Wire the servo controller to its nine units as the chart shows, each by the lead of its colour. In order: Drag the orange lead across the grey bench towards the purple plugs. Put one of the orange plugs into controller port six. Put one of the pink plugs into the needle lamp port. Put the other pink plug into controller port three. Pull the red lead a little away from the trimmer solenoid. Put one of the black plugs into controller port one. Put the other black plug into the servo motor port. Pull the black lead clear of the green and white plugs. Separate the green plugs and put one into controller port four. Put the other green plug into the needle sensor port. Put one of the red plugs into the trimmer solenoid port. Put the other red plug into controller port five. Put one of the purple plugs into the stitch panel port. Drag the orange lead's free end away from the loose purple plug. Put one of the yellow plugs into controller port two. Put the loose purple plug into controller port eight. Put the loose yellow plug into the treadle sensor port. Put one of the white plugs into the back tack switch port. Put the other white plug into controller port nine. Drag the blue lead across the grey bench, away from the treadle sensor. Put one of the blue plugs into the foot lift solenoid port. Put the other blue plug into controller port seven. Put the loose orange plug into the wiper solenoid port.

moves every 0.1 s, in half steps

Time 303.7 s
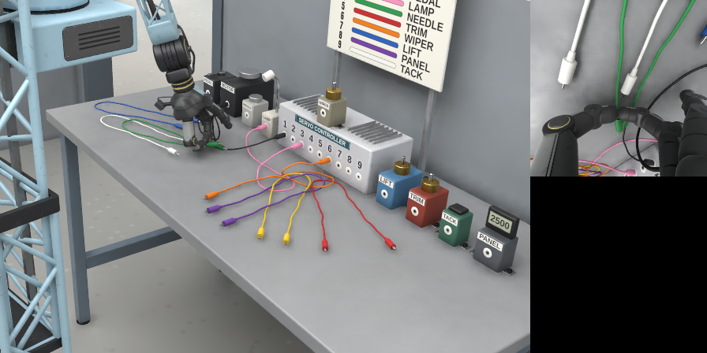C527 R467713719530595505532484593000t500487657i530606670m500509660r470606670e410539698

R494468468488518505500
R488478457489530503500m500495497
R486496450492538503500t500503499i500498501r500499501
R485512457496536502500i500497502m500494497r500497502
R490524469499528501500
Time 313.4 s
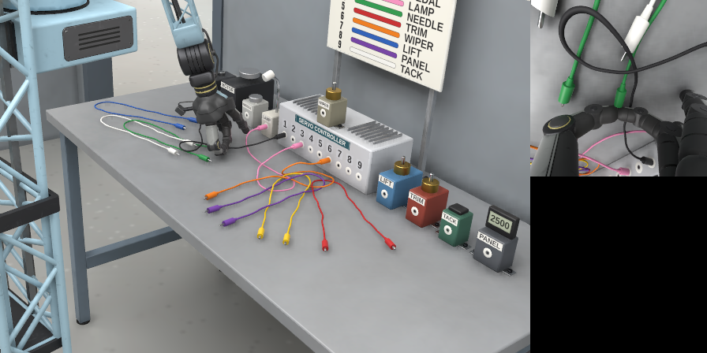C527 R481715717529596505523488597000t500488657i530606671m500506659r470606670e426540697

R503500497t500502499i500498501m500497498r500497501
R505496494500504500500t500503499i500496502m500496498r500496502
R512494489500506500500i500494503r500495503
R522496479501512499500i500493503r500495503
R531500469503516500500t500502500i500499501m500497499r500499501
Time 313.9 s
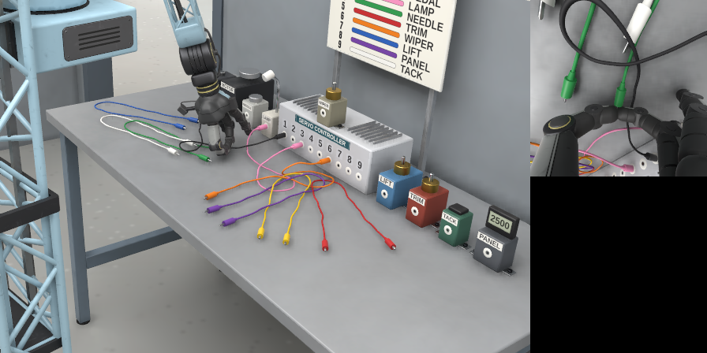C527 R484715715529596504527487595000t500488657i530601673m500506660r470602673e427539697

R530500457503516500500t500502499i500502499m500496498r500501499
R531500447500516500500r500498501
R535498440500518500500t500503498i500499500m500494497r500494503
R539498436501520499500t500504498i500495502r500492505
R529500450i500494503m500493496r500492504
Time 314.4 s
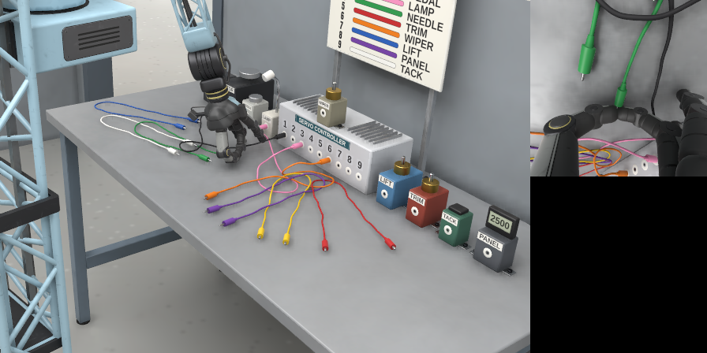C527 R491715703530595502537487592000t500488658i530601673m500506660r470603672e433539695

R515502465i500495503m500492496r500493504
R510500477t500505497i500495503r500492504
R508500483
Rt500503498i500497501m500495497r500497501
Ri500503498r500503499
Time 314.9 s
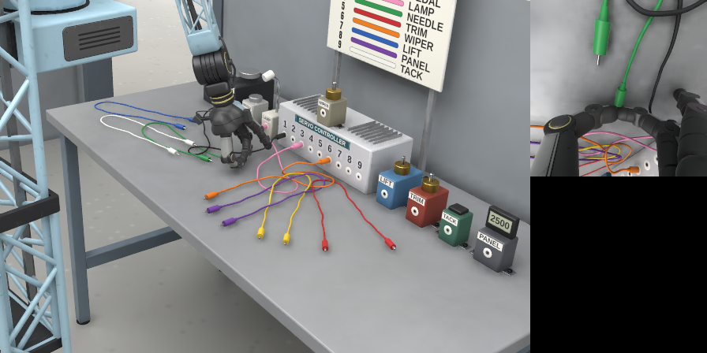C527 R494715697530595502539486591000t500488658i530598675m500506660r470598675e436539695

Ri500506497r500506497
Ri500507497r500507496
Ri500506497r500506497
R501500501t500501499i500506497m500498498r500508496
Rt500495500i500511492m500507499r500513492
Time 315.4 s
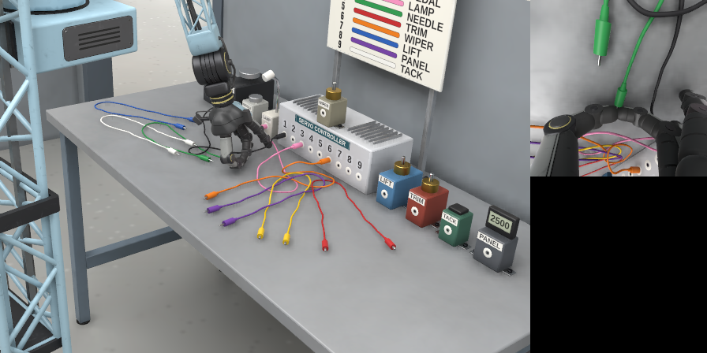C527 R494715697530595501539486591000t500488658i530606671m500506660r470604672e436539695

Rt500489501i500516489m500515500r500516489
Rt500487502i500514489m500516501r500519486
Rt500491500i500510492m500512501r500517486
Rr500516486
Rr500515486
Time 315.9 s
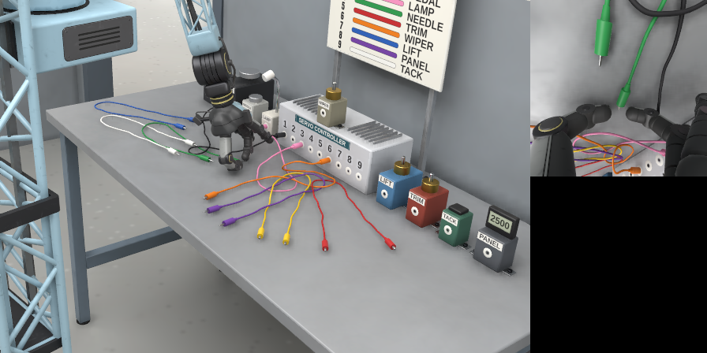C527 R494715697530595501539487591022t500476658i530623658m500522660r470618662e436539695

Rr500515486
Ri500501499r500514486
Rr500514487
Rr500513487
R503498505r500513487
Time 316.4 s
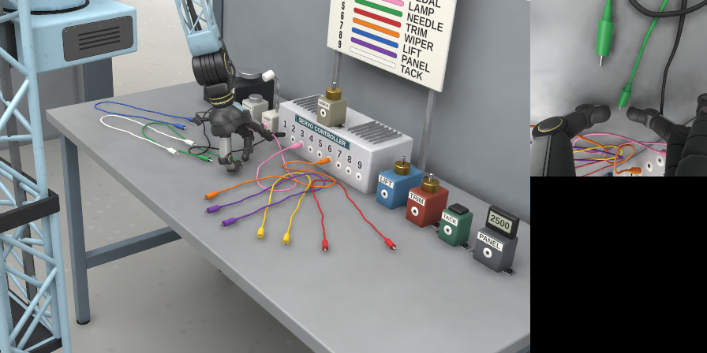C527 R493715696530595501539487591024t500476658i530625657m500523660r470624657e436539695

R503484505
R502464507
R488446516500494500500r500511489
R469436523497486500500r500514486
R462444525496484502500
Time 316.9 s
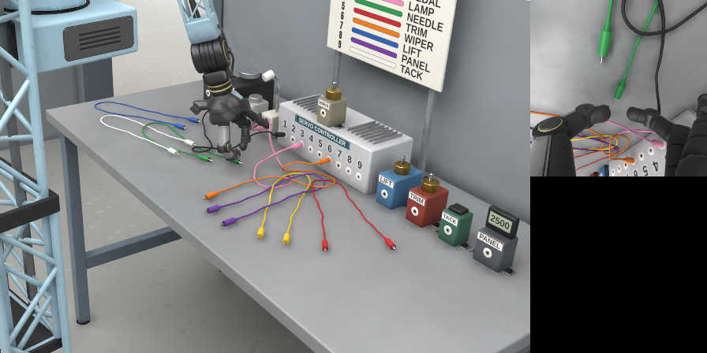C527 R491706699529596500535489593024t500476658i530625657m500523660r470631651e434530694

R466466517496486502500
R482486508496492502500r500502497
Rr500501499
R497498500r500501499
Rr500498502
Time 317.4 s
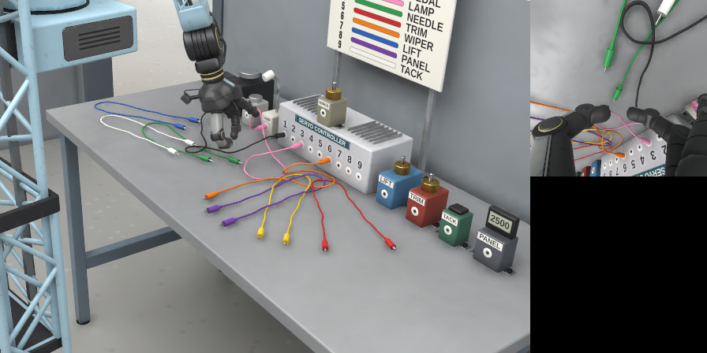C527 R486702701528596500529492595024t500476658i530625657m500523660r470632650e431525693

R500500500r500494506
R500506500r500494506
R500516503r500496504
R499528504501502499500
R500540506503504500500
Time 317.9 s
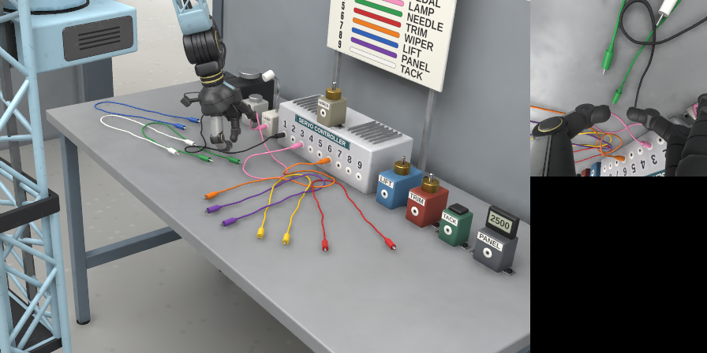C527 R486705702528596500529492595024t500476658i530625657m500523660r470625656e431528694

R499548504501504501500
R500550503500504500500
R500542503
R499528501
R501516499
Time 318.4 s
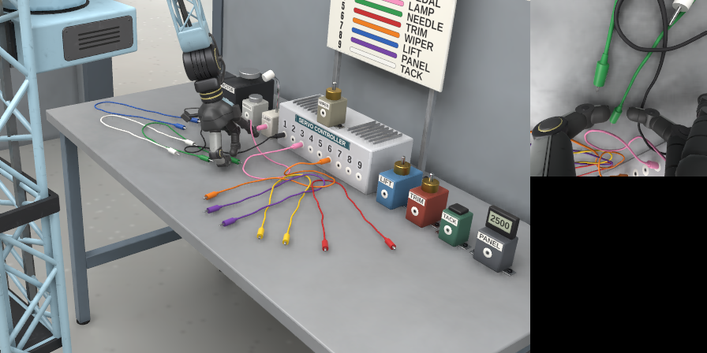C527 R486716702528596499532492594024t500476657i530625657m500523660r470625657e431539696

hold
R501506501
Rt500499502
hold
Rt500501502m500497500
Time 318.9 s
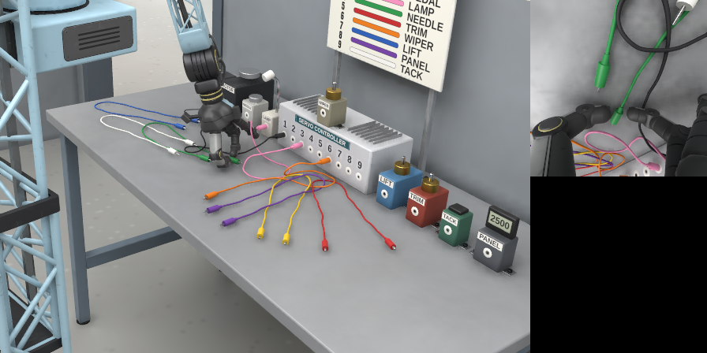C527 R486716702528596499532492594023t500477656i530625657m500523660r470625657e431540696

R501504501t500503502m500495500
R503504500m500495500
R503506500t500503502m500495500
R501508501t500502501m500495500
R501508501t500502502m500495500
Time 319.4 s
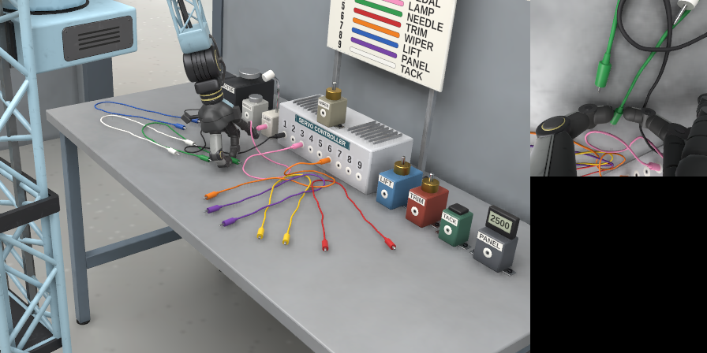C527 R486716702528596499532492594013t500480656i530625657m500516660r470625657e432540696

Rm500495500
Rt500499501m500497498
Rt500505498i500495504m500487493r500495504
Rt500511494i500493506m500479486r500493506
Rt500514494i500493506m500476485r500493506
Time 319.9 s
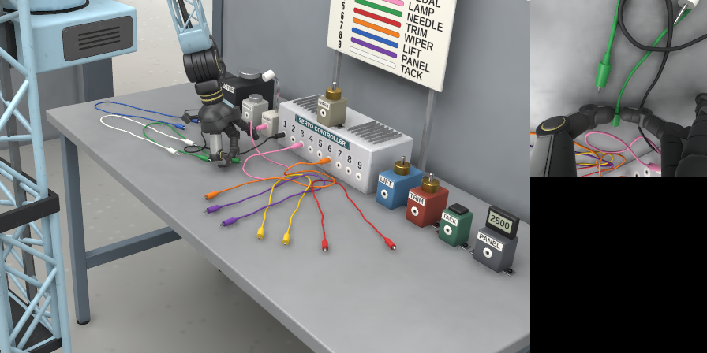C527 R486716702528596499532492594007t500481656i530621660m500511659r470621660e432540696

Rt500514494i500492506r500492506
Ri500492506r500492506
Rt500515493i500492506r500492506
Ri500492505m500477486r500492505
Ri500507494r500509493
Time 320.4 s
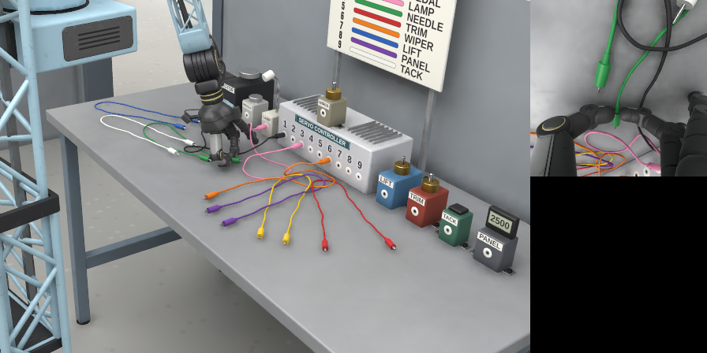C527 R486716702528596499532491594006t500482656i530615665m500511659r470610668e432540696

Ri500513489m500477485r500513490
hold
Rt500512494i500509492r500509492
Ri500502498
Ri500499501
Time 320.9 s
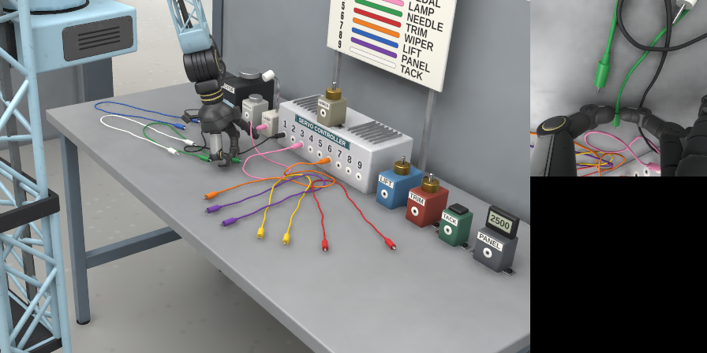C527 R486716702528596499532492594006t500482656i530628654m500511659r470625657e432540696

hold
Ri500498502
Rt500510496
hold
hold
R500492500
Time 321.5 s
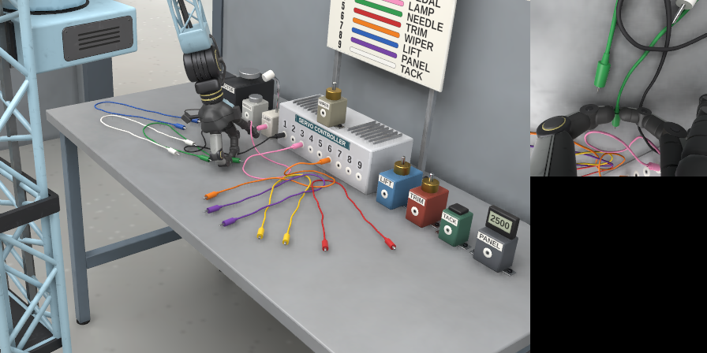C527 R486716702528596499532492594006t500482656i530626656m500511659r470626655e432540696

R501472499
R512444495503490500500
R523428489506478500500
R543438482507462501500
R557462476509448502500e567464474
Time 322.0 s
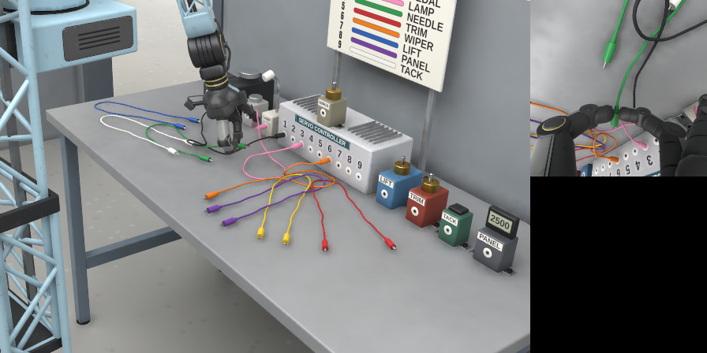C527 R490704701527596506517489598005t500481658i530626656m500510659r470625656e436527692

R565480472510440504500e588480468
R566486471510438507500e603488461
R569490471510440507500e619492448
R569494474510440507500
R570500482510446507500
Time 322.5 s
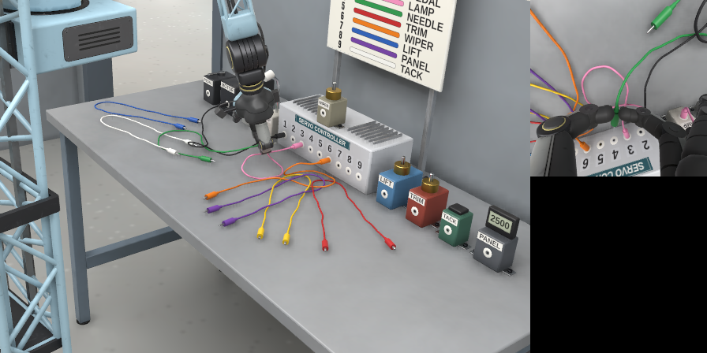C527 R507701694514596524464482591005t500481658i530626656m500510659r470624657e462524682

R567502488509452508500
R566512498506462508500
R566522514503474505500e576532455
R558526522503486503500e545538476
R539522522501494501500
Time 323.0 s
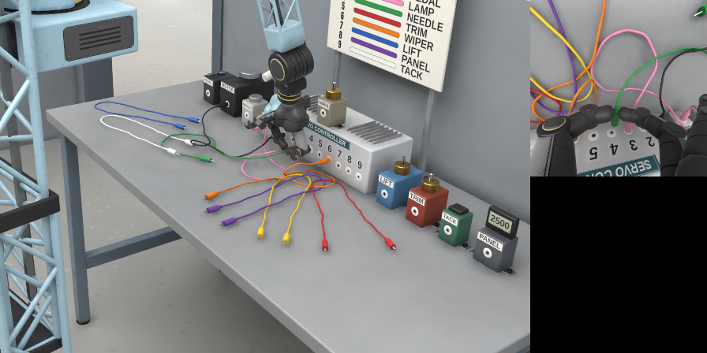C527 R522704696501595531439476576005t500481658i530626656m500510659r470626655e484529669

R522512514
R510504507
hold
hold
R506508505501496499500
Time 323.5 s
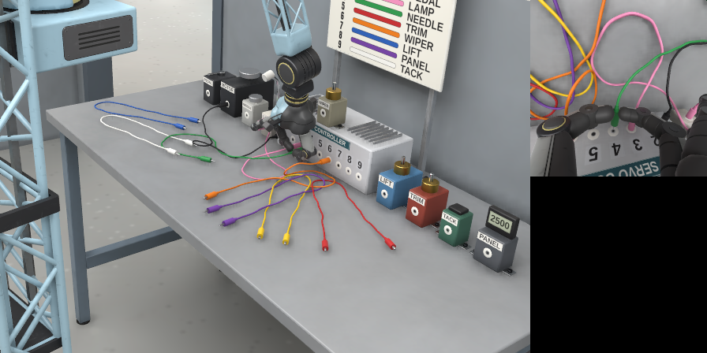C527 R525706697500595531439476575005t500481658i530626656m500510659r470626655e486532668

R510514509503490497500
R513512509
R512504508
R510498507
R506498505
